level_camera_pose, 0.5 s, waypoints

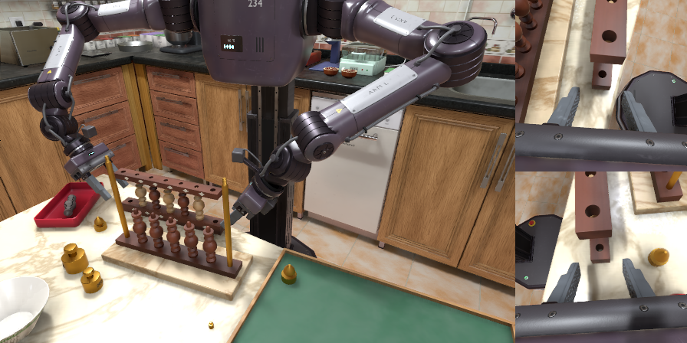R -385 456 730, 59 77 -22, -35 0 -94, 55. L -63 455 610, -60 77 22, 35 0 94, 55. Base. Camera 512, 0 48 87, 100 1 0
R404614432559577478465500406055 L484614402440577522535500594055 B500500500

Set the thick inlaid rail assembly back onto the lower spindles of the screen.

R411624430 L477624405440577522535500594055
